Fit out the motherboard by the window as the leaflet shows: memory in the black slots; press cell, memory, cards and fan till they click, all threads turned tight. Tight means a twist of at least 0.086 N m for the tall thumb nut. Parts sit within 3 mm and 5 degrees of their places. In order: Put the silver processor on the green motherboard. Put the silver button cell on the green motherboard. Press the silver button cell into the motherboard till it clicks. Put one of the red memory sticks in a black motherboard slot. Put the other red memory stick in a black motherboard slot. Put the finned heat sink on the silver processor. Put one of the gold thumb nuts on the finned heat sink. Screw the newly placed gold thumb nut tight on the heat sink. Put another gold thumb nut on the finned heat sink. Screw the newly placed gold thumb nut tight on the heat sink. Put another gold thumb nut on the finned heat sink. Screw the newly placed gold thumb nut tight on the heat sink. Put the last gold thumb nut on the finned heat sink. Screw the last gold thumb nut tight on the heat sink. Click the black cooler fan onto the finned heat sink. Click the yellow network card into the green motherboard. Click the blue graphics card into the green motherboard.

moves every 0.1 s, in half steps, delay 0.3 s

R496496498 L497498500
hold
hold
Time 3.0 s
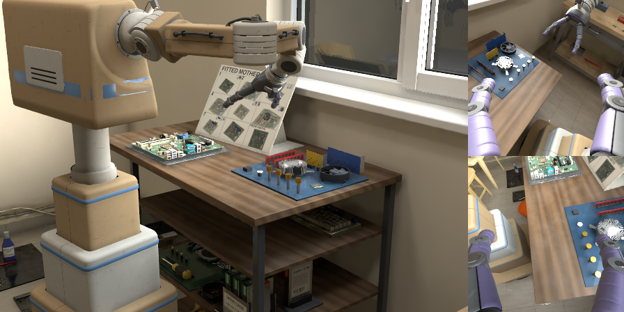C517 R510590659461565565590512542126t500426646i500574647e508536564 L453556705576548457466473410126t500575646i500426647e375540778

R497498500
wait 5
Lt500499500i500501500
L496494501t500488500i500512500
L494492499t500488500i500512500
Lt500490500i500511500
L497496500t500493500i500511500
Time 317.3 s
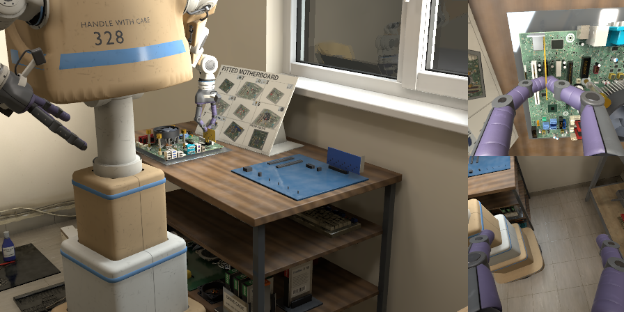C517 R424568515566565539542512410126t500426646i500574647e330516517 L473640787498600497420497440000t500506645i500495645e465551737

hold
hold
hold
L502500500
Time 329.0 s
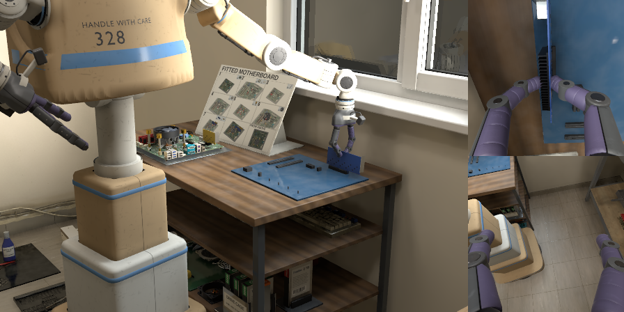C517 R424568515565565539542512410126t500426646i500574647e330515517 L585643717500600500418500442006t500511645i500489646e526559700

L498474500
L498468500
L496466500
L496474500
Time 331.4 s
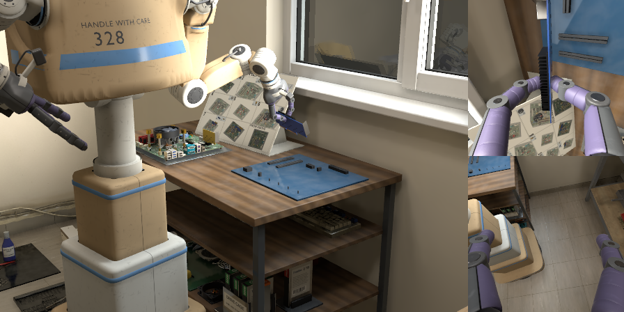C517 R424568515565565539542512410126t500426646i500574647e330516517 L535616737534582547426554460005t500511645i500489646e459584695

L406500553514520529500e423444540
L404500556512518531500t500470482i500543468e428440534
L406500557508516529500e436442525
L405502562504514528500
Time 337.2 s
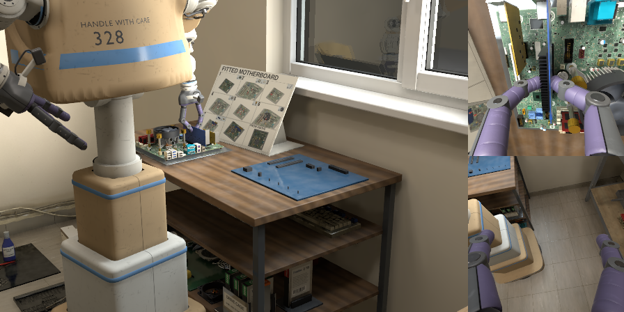C517 R424568515566565539542512410126t500426646i500574647e330516517 L461640788507600505420508440005t500511645i500489646e457545738

Lt500470481i500542469e516508499
L502516498
L506512496498498500500e479508494
L504502498e459508489
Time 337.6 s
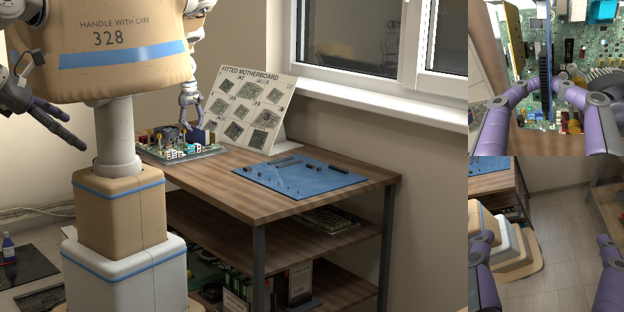C517 R424568515566565539542512410126t500426646i500574647e330516517 L461641788507600505420508440005t500511645i500489645e464545740

L502494500
L502488500
L502488500
hold
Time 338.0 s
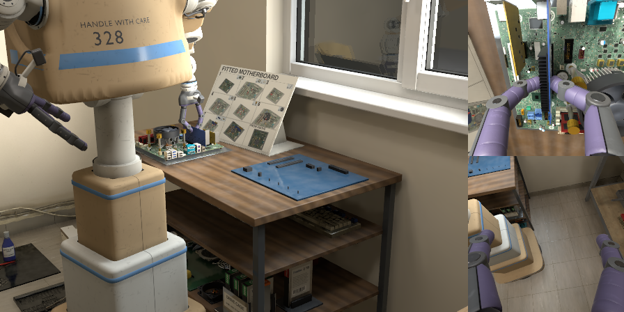C517 R424568516566565539542512410126t500426646i500574647e330516517 L461640788507600504421508440005t500511644i500489645e458545739

hold
Lt500484492i500524488
Lt500499500i500501500
Lt500502500i500498500
Lt500503499i500497499
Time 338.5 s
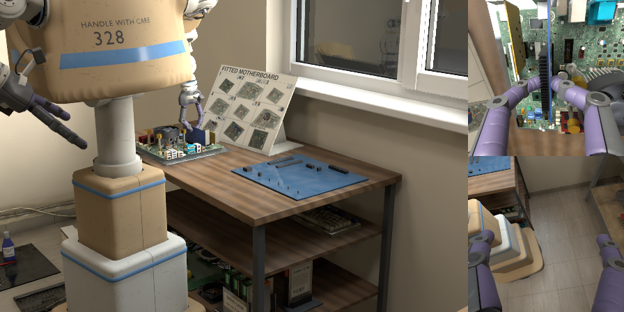C517 R424568516566565538542512410126t500426646i500574647e330516517 L461640788507600504421507440006t500511645i500489646e457545738

Lt500501499i500498499
L500498498
L500494498
L500484500i500498500
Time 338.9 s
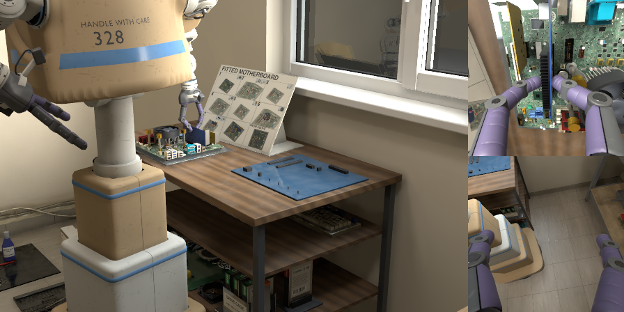C517 R424568515566565539542512410126t500426646i500574647e330516517 L461639788507600504421508440012t500515645i500486646e456545738

L500472500t500501501i500498501
L498466498t500502501i500498501
L498472498
L500484498i500499500
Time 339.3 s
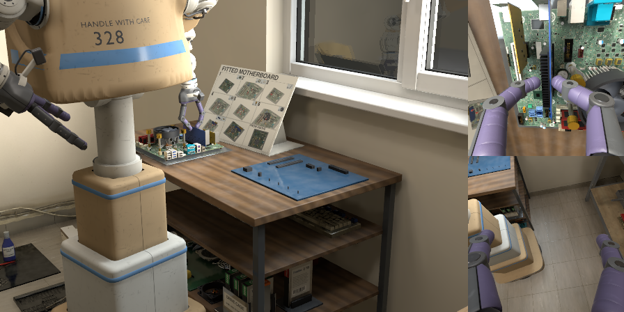C517 R424568516566565539542512410126t500426646i500574647e330516517 L461637788507600504421508440014t500515645i500485646e453544737

Lt500501500i500499500
hold
hold
L502486498506500500500t500512500i500488500
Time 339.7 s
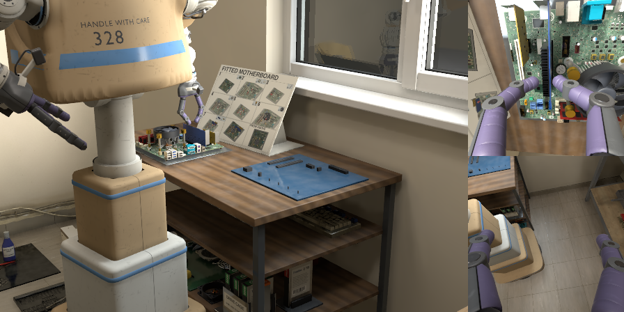C517 R424568515566565539542512410126t500426646i500574647e330516517 L460632788507600504421508440017t500517646i500483646e450543737

L502472498512500501500t500521500i500479500
L500466498520498504500
L500464496527498506500
L502462496533496507500e441530442
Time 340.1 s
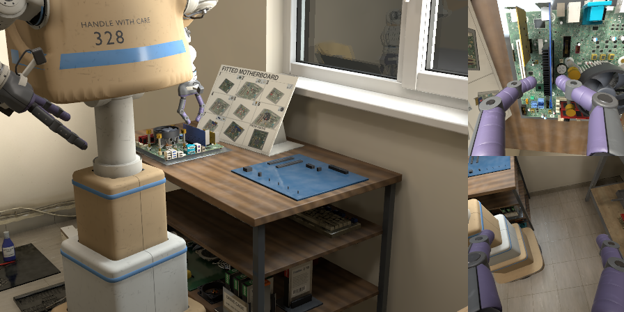C517 R424568516565565539542512410126t500426646i500574647e330516517 L461630787506599508421510440039t500529646i500473647e444544734

L504462496535496507500
L504462498535496507500
L504462498535498507500e470528446
L504464498533498507500e480538445
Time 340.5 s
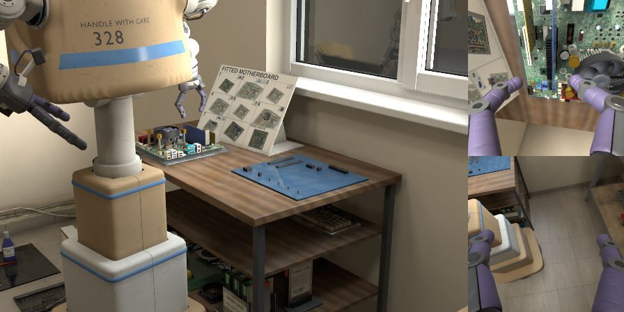C517 R424568515566565539541512410126t500426646i500574647e330516517 L460622787501595530421519441060t500538646i500462646e432549722

L504470498529496506500e490540449
L504478500522498504500e495532458
L504484500516498505500e498522468
L502492500e499512482
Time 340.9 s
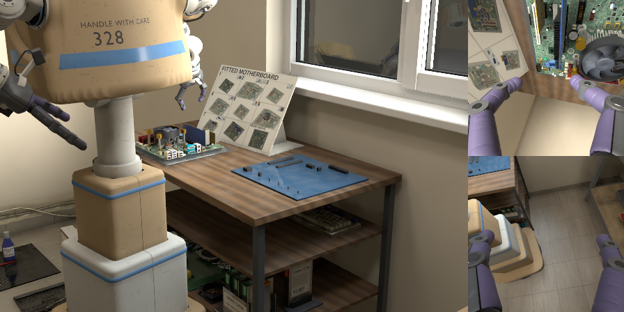C517 R424568515566565539541512410126t500426646i500574647e330516517 L460615787495586551422528445060t500538646i500462646e427556712

hold
hold
hold
hold
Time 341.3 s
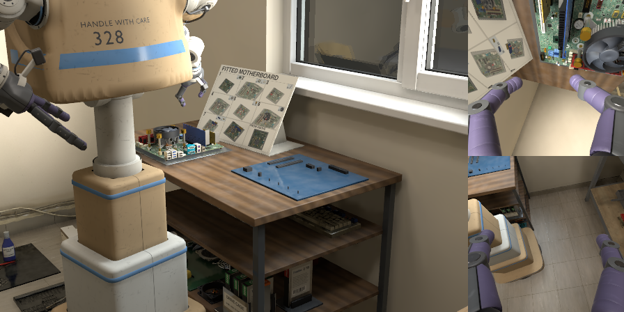C517 R424568515566565539542512410126t500426646i500574647e330516517 L460612787493582557422531446060t500538646i500462646e427559708

hold
hold
hold
hold
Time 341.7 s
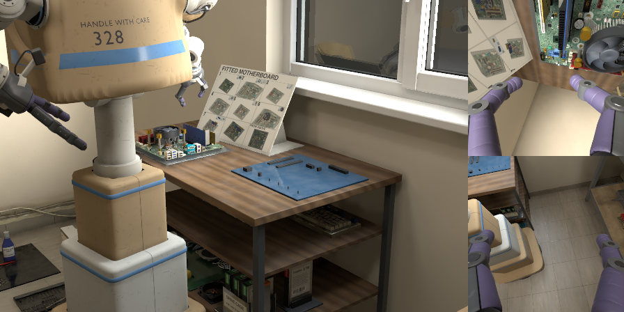C517 R424568515566565539542512410126t500426646i500574647e330516517 L460613787493582557422531446060t500538646i500462646e427559707

hold
hold
hold
hold
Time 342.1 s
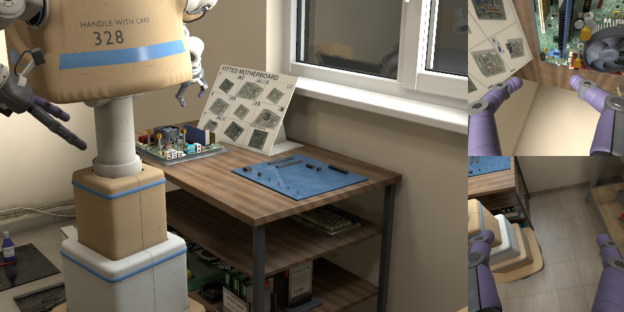C517 R424568515566565539542512410126t500426646i500574647e330516517 L460613787493582557422531446060t500538646i500462646e427559707

done
